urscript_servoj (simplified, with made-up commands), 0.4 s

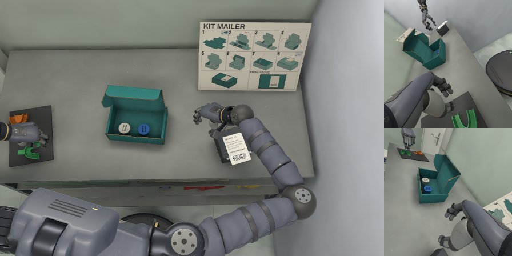R joints 76 66 -89 99 107 -48 -25, 510 -254 140, -14 11 -98, 63 77 0, 45, tips 15 17 125, 24 77 125, 7 77 125, -10 40 66, -21 39 59. L joints -6 79 -11 107 108 -57 -65, 394 361 88, 0 0 -100, -32 95 0, 16, tips 15 -31 124, 23 -62 125, 6 -62 125, -10 -40 67, -22 -39 60. Torso joints 773. Base. Camera 40 -238 1314, 36 2 -93, 9 -100 1
right: servoj([1.3254, 1.1550, -1.5464, 1.7341, 1.8686, -0.8376, -0.4329])
right: rq_move(137)
right: set_thumb([0.015, 0.017, 0.125])
right: set_index([0.024, 0.077, 0.125])
right: set_middle([0.007, 0.077, 0.125])
right: set_ring([-0.010, 0.040, 0.066])
right: set_little([-0.021, 0.039, 0.059])
left: servoj([-0.0992, 1.3782, -0.1951, 1.8741, 1.8876, -0.9971, -1.1369])
left: rq_move(213)
left: set_thumb([0.015, -0.031, 0.124])
left: set_index([0.023, -0.062, 0.125])
left: set_middle([0.006, -0.062, 0.125])
left: set_ring([-0.010, -0.040, 0.067])
left: set_little([-0.022, -0.039, 0.060])
set_torso([0.773])
set_base([0.000, 0.000, 0.0000])

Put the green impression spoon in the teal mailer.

right: rq_move(136)
right: set_middle([0.006, 0.077, 0.125])
right: set_little([-0.021, 0.039, 0.060])
left: servoj([-0.1528, 1.3867, -0.1297, 1.6125, 2.0425, -1.2037, -1.5333])
left: rq_move(214)
left: set_thumb([0.015, -0.032, 0.124])
left: set_little([-0.021, -0.039, 0.060])
set_base([0.000, 0.000, 0.0003])
